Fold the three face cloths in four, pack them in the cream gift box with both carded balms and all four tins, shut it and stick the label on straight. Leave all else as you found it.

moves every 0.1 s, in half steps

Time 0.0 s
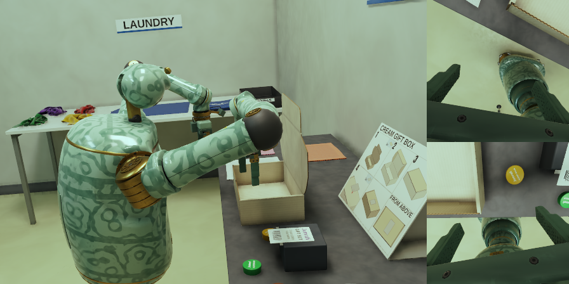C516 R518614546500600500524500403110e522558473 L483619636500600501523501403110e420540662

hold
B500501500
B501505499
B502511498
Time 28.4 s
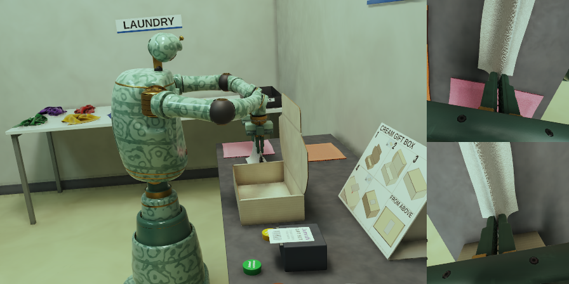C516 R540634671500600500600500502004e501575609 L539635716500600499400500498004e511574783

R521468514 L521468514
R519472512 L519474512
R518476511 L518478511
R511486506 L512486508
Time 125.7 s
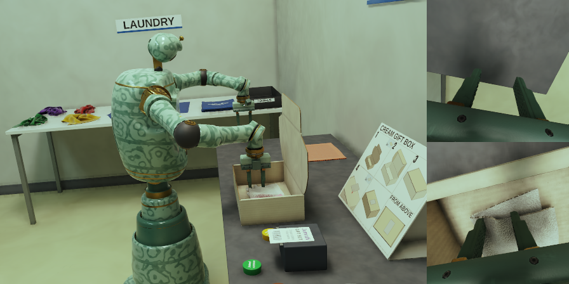C516 R531656626500600500600500502039e472587584 L531635786500600500400500498050e479572836

R497502500500500500494
hold
R499504499
hold
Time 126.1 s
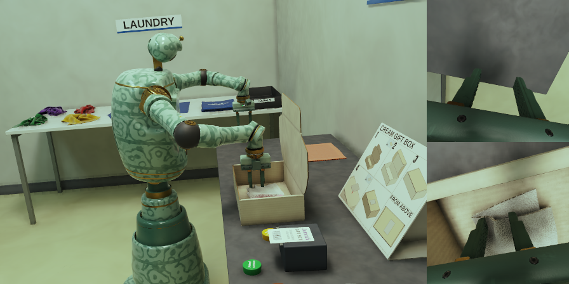C516 R531656626501600500600499502033e472587584 L531635786500600500400500498050e479572836

R497504500500500503494
hold
hold
hold
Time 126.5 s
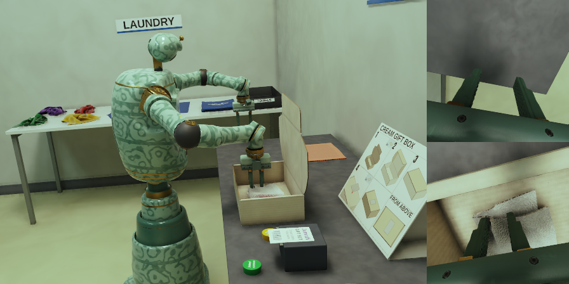C516 R531656626500600500600500502028e472588585 L531635786500600500400500498050e479572836

R499504499500500500493
hold
hold
hold
R497504500501500501493
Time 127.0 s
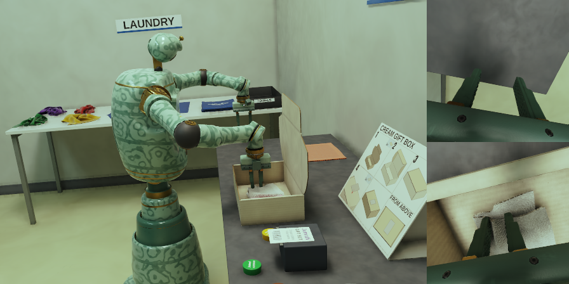C516 R531656626500600500600500502021e472588584 L531635787500600500400500498050e479572836

hold
hold
hold
R499504499500500500492
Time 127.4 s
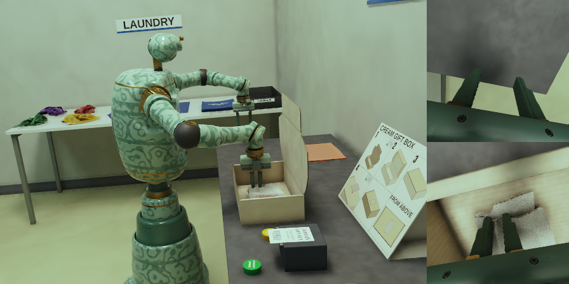C516 R531656626500600500600500502009e472588584 L531635786500600500400500498050e479572836

R499504499500500500492
hold
R499504499
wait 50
R497488497
R497476494
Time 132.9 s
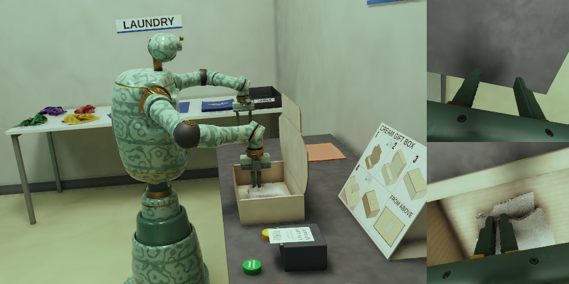C516 R530655626500600500600500502008e472587584 L531635786500600500400500498050e479572836

R499468493499502501500
R499464493
R499460493
R500460492
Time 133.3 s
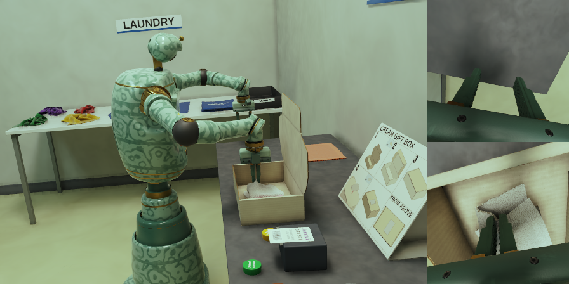C516 R530648624500600500600500501007e471584583 L531635786500600500400500498050e479572836

R499458487
R499454484
R501452480
R501452477
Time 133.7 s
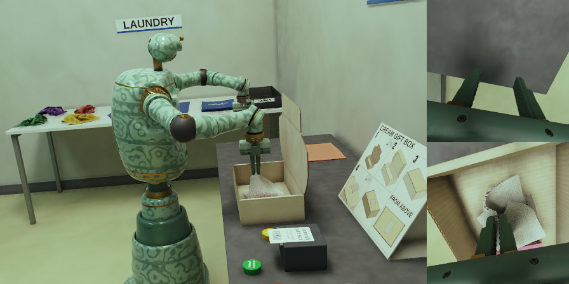C516 R530639621500600500600500501007e469581582 L531635786500600500400500498050e479572836

R501452475
R500450476
R501450480
R499450484501500501500
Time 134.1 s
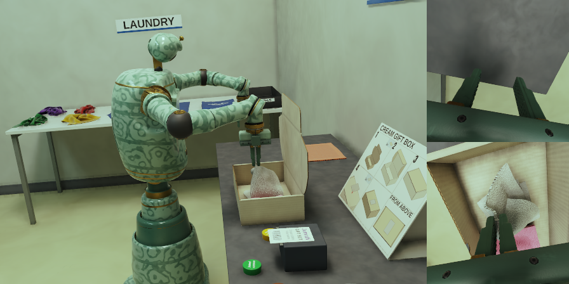C516 R530628616500600500600500501007e467577580 L531635786500600500400500498050e479572836

R500450492506500500500
R499452496508500500500
R499456499510500502500
R500458500510500502500
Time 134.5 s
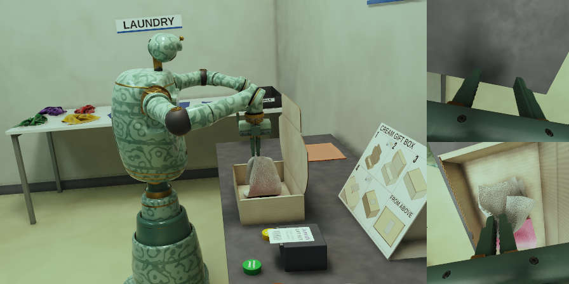C516 R530619615499600505600501502007e466574580 L531635786500600500400500498050e479572836

R500458500510500499500
R499462499508500500500
R499464501508500500500
R500468503507500502500
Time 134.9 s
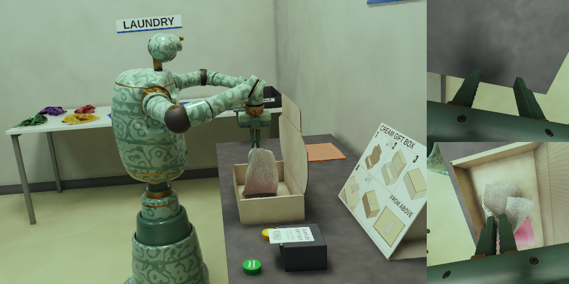C516 R530610615499599512600501502007e466572580 L531635786500600500400500498050e479572836

R500478500
hold
hold
hold
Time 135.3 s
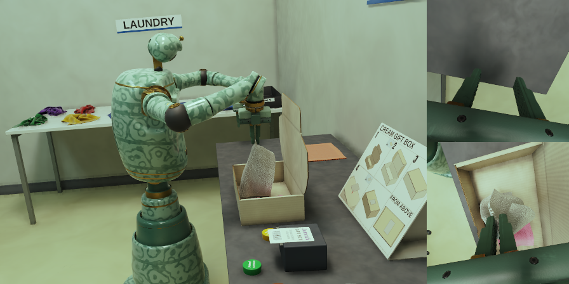C516 R530608615499599513600501502007e466571580 L531635786500600500400500498050e479572836

R499500501
hold
R499500501501500499500
hold
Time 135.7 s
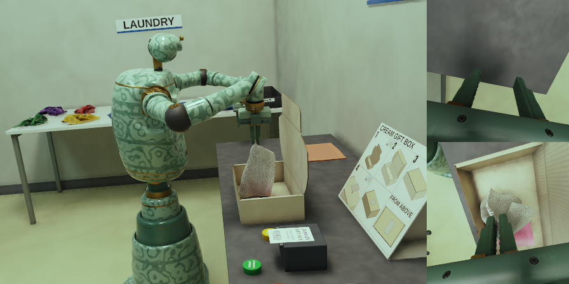C516 R530608615499599514600501502007e466571580 L531635786500600500400500498050e479572836

R499498499
hold
hold
hold
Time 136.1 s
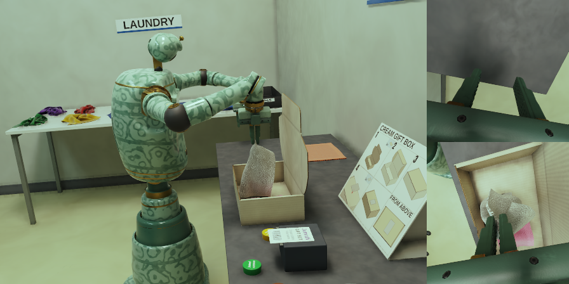C516 R530608615499599514600501502007e466571580 L531635786500600500400500498050e479572836

hold
hold
hold
hold
hold
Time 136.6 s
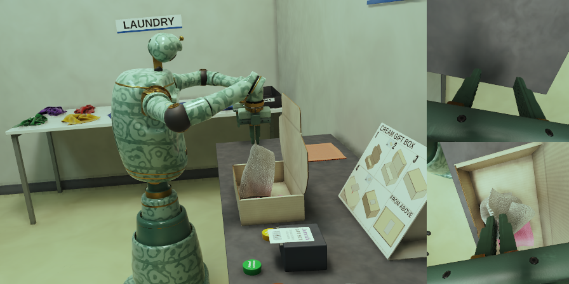C516 R530608615499599514600501502007e466571580 L531635786500600500400500498050e479572836

hold
hold
hold
R498482504503500500500
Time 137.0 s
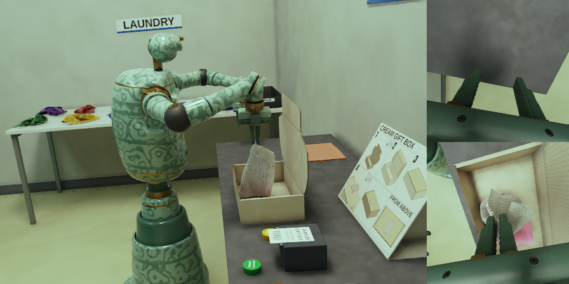C516 R530607615499599514600501502007e466571580 L531635786500600500400500498050e479572836

R500464508508500500500
R501454513511500500500
R499456514511500500500
R499456517510500499500
